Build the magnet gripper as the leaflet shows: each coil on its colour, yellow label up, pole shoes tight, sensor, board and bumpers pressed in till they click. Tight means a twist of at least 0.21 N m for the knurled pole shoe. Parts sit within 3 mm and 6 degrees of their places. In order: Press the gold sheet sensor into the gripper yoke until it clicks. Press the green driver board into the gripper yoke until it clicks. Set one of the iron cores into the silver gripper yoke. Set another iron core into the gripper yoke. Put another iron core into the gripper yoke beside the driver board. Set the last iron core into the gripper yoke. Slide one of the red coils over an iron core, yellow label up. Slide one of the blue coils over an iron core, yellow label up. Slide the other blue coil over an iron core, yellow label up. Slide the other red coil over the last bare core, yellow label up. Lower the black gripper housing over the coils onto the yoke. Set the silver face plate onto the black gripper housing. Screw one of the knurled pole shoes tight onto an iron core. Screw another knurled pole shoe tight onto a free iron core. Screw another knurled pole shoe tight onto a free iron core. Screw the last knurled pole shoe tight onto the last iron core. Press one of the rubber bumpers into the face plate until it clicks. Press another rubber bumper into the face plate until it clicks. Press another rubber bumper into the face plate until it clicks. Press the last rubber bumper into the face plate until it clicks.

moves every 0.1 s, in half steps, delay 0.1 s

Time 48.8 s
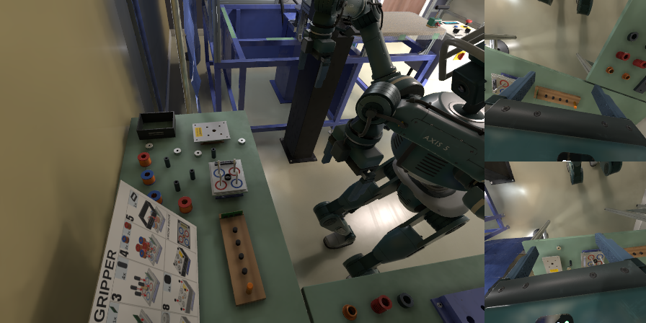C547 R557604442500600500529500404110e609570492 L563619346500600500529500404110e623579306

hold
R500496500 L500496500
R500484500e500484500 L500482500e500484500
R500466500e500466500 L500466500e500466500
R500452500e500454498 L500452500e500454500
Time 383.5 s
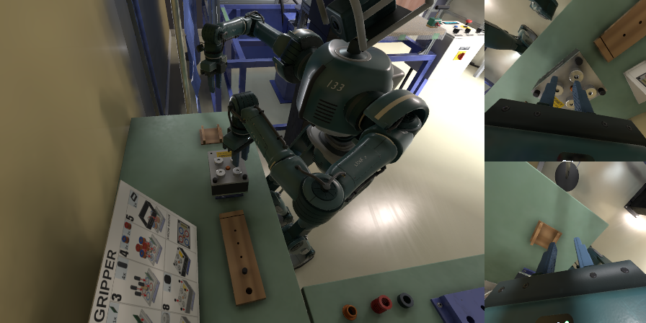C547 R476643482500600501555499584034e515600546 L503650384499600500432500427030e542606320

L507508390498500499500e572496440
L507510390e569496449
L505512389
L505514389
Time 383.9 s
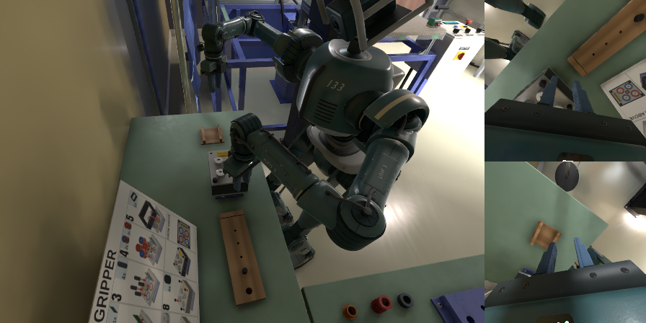C547 R476643482500600501555499584034e515600546 L505652359500600500431500427030e560606306

L505514391
L507516392498500499500
L507516392
L507518392
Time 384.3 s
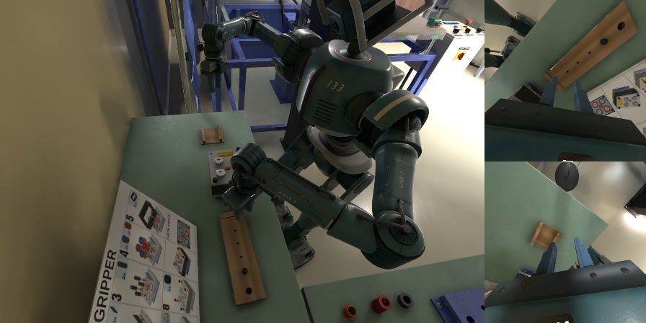C547 R476643482500600501555499584034e515600546 L506655339500600500431500427030e570607301

L506520393
L504530407
L504544424e523502494
L502548457e513508498
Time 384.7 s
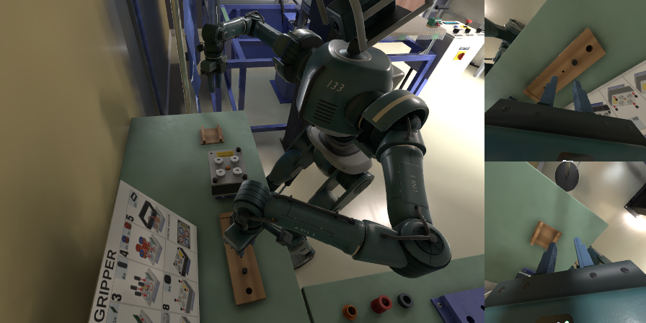C547 R476643482500600501555499584034e515600546 L507661316500600501431500427030e580609298

L503538484
L502522501
L499508502
hold
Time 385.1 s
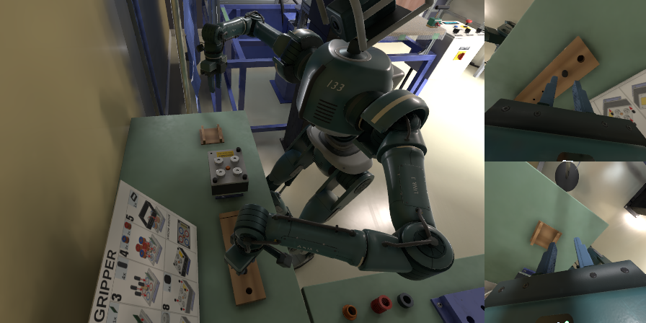C547 R476643482500600501555499584034e515600546 L508667312500600500431500427030e581610298

hold
L500500500
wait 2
L500512500500500500494
L502526501
L502542501
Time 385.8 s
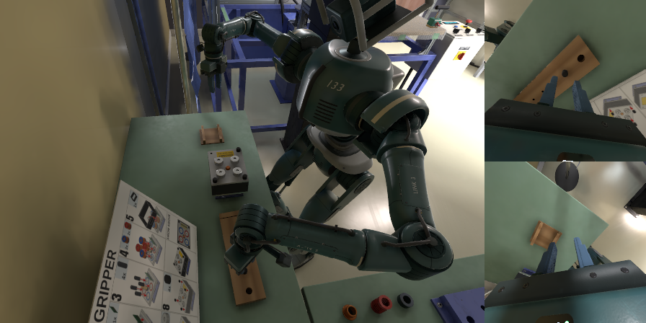C547 R476643482500600501555499584034e515600546 L507668312500600500431500427030e581611298

L502550501
L500546500
L500534500
L500518500
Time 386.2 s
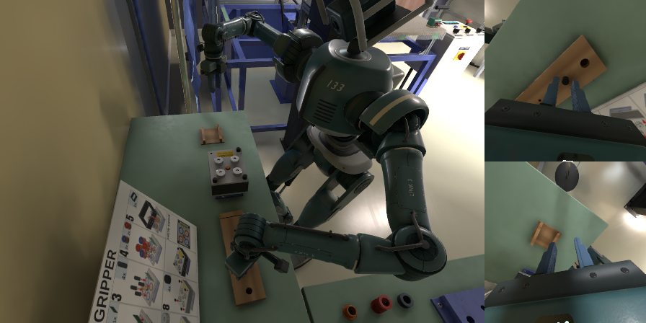C547 R476643482500600501555499584034e515600546 L508678312500600500431500427024e581615298

hold
hold
L500500500500500500476
hold
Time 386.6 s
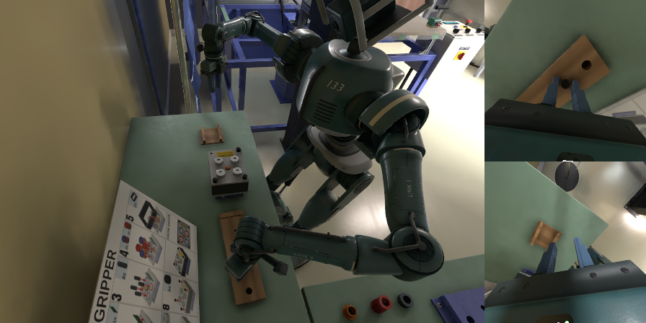C547 R476643482500600501555499584034e515600546 L508679312500600500431500427024e581615299

hold
hold
hold
hold
L500482500
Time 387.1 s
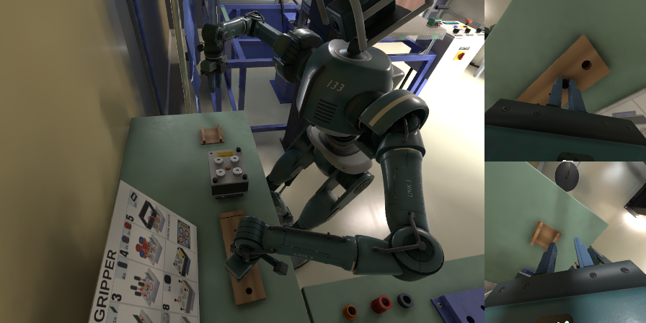C547 R476643482500600501555499584034e515600546 L508680312500600500432500427012e581615299

L499462504
L492438519
L487426538e479474502
L478430567e462476508
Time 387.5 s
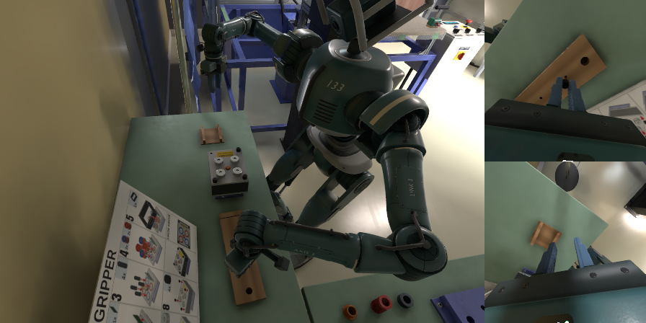C547 R476643482500600501555499584034e515600546 L507670315500600500432500427012e579611298

L472442590e448480514
L468452601
L466456601
L466460603
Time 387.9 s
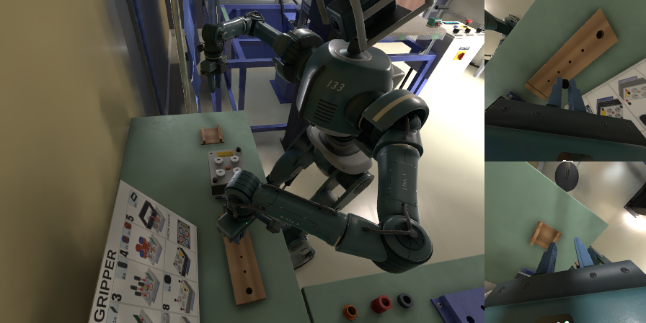C547 R476643482500600501555499584034e515600546 L501658333500600499431500427012e567608302

L465458604
L468460603
L467460605e427478549
L467466607e430478554
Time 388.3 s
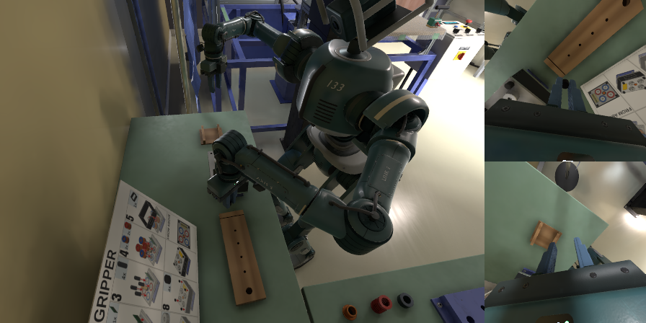C547 R476643482500600501555499584034e515600546 L495651351500600499431500427012e555606309

L467474607e426482566
L466484609e431492571
L464490608502500501500e436490575
L465494611
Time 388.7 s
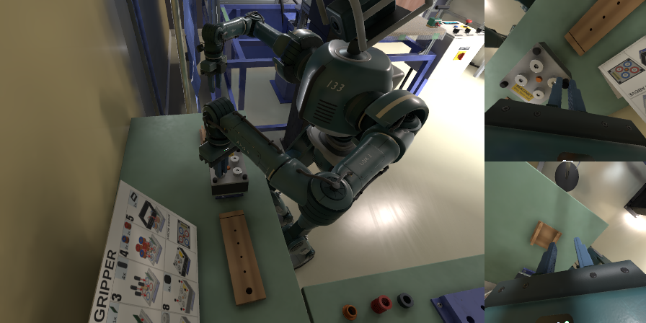C547 R476643482500600501555499584034e515600546 L488645373501600499431500427012e540603322

L465500611
L468508603
L471518592
L483530558
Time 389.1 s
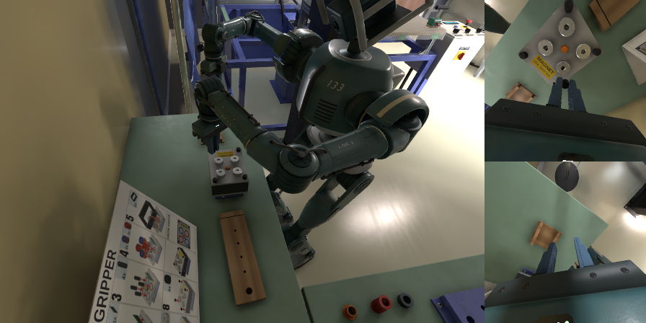C547 R476643482500600501555499584034e515600546 L480646399501600499431500427012e527602344

L493534523
L499524504
hold
hold
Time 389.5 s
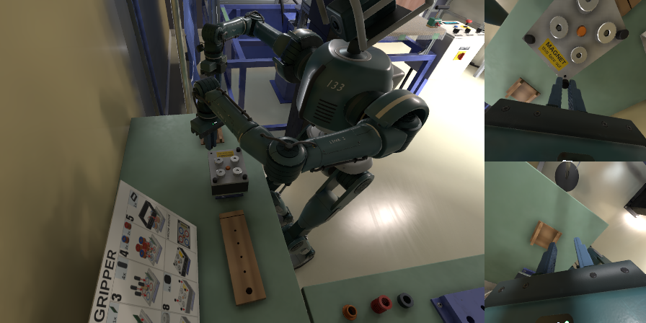C547 R476643482500600501555499584034e515600546 L478651404500600500431500427012e526605347

hold
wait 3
L498502499
L498506499500498500500
L498510501
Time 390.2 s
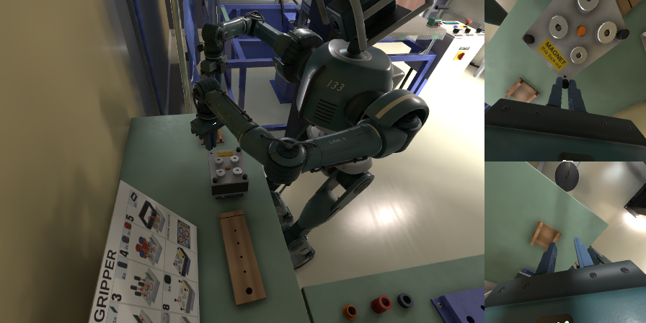C547 R476643482500600501555499584034e515600546 L478651404500600500431500427012e526605347

L498512501
L500512500
L500510500
L500510500
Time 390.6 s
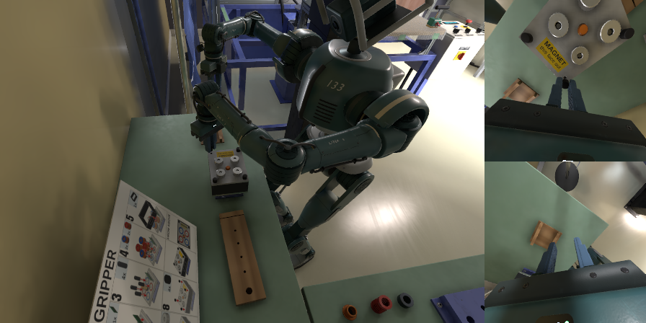C547 R476643482500600501555499584034e515600546 L478654404500600500432500427013e526606347

L500510500
L500510500
L500510500
L500512500
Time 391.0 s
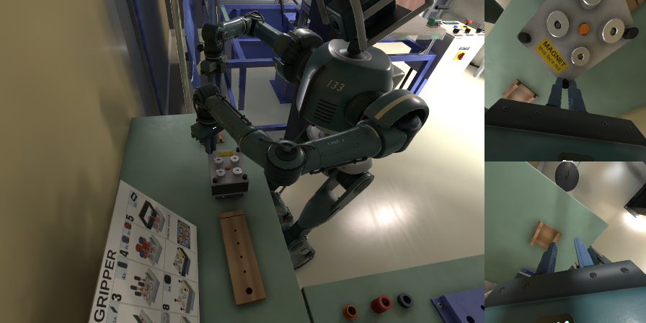C547 R476643482500600501555499584034e515600546 L478656404500600500432500427013e526607347

L500512500
L500512500
L500500500
hold
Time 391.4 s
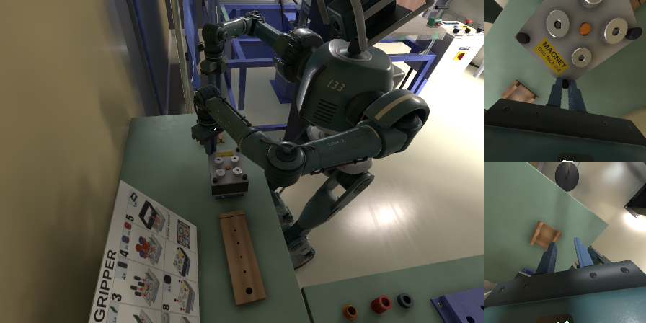C547 R476643482500600501555499584034e515600546 L478657404500600500432500427013e526608347

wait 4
L498502499
L498506499
L500512500
L500518500
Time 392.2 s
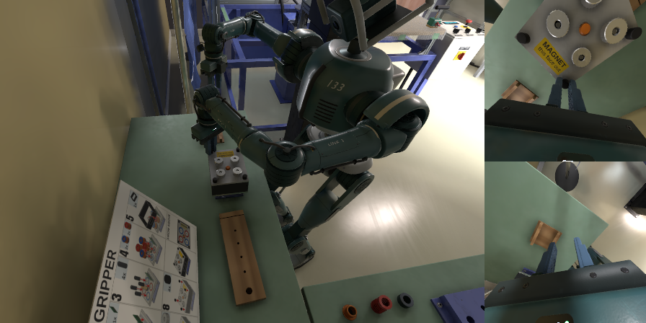C547 R476643482500600501555499584034e515600546 L478657404500600500432500427013e526608347

L500520500
L498516499
L498514499
L498504499
L498496499
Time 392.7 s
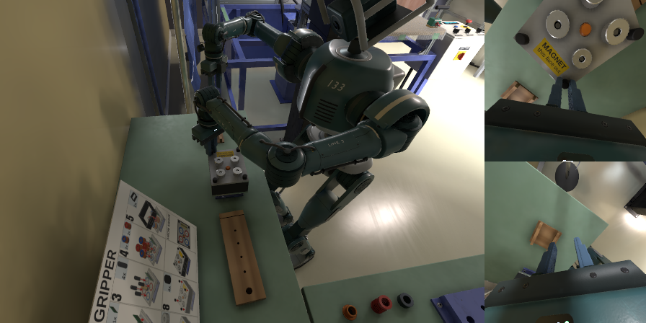C547 R477643482500600501555499584034e515600546 L478658404500600500432500427013e526608347

L498494499
L498494499502500501500
hold
hold
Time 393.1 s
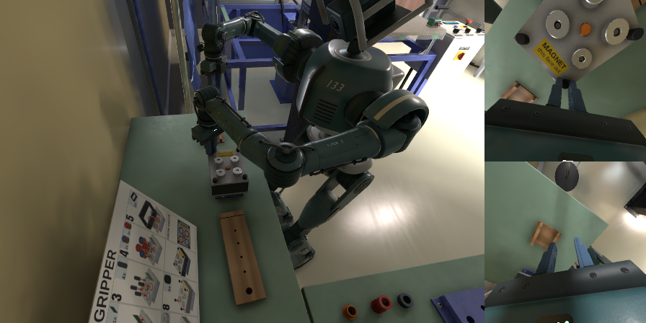C547 R476643482500600501555499583034e515600546 L478658404500600500432500427013e526609347

L500500500500500500500
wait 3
L500500500500500500510
L500500500500500500508
hold
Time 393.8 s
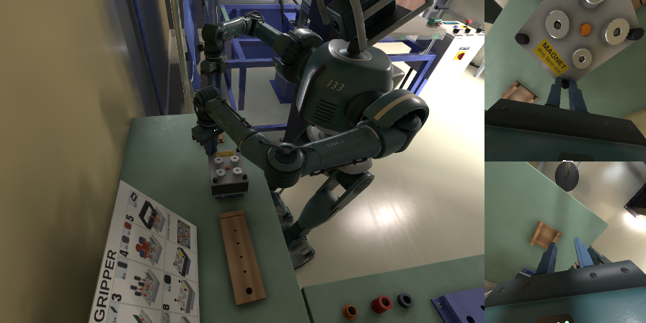C547 R476643482500600501555499584034e515600546 L478658404500600500432500427021e526609347

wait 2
L500486500
L501468496500500500509
L517458476
L537460451
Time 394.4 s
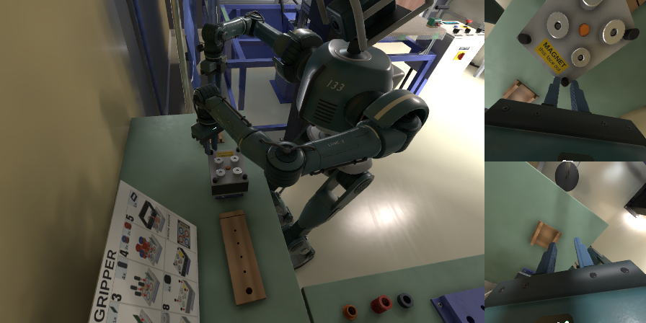C547 R476643482500600501555499584034e515600546 L479653403500600500432500427027e527606345

L554472428
L563484420
L569492414e558502411
L572492413e565496413
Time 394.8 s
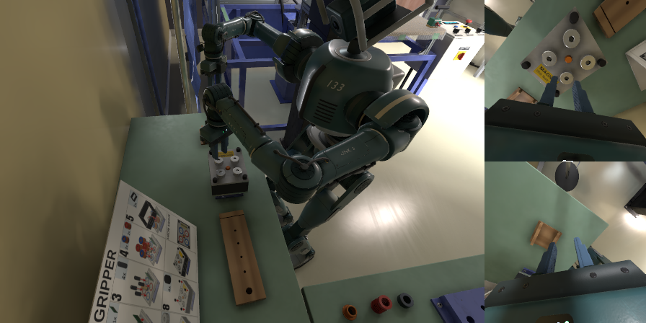C547 R476643482500600501555499584034e515600546 L488648391500600500432500427030e533606332

L570492412
L569494414
L569494414
L571494415
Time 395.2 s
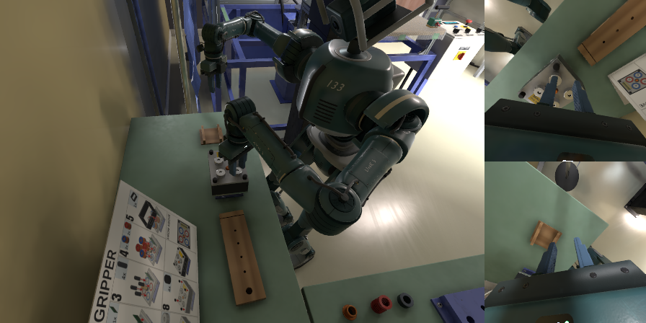C547 R476643482500600501555499584034e515600546 L503647373500600500432500427030e548606314

L571494415
L569494414
L570494412
L570494412498500499500
